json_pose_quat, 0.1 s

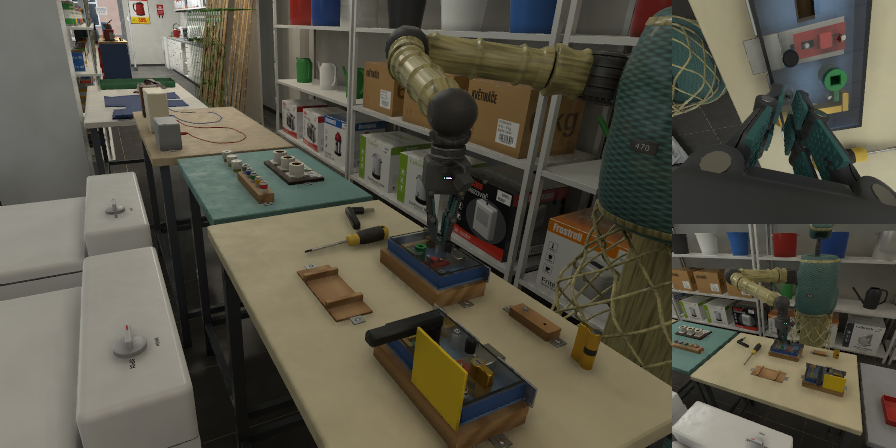R 680 -53 80, -2 -1 -100, 89 -46 -1, 13. Camera 1216 625 452, -38 -83 -40, -91 41 2
{"arm": {"position": [0.680, -0.053, 0.080], "rotation": [0.002, -0.853, -0.522, 0.010], "gripper": 0.013}}

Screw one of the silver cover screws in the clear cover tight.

{"arm": {"position": [0.686, -0.054, 0.080], "rotation": [0.000, -0.723, -0.691, 0.010]}}
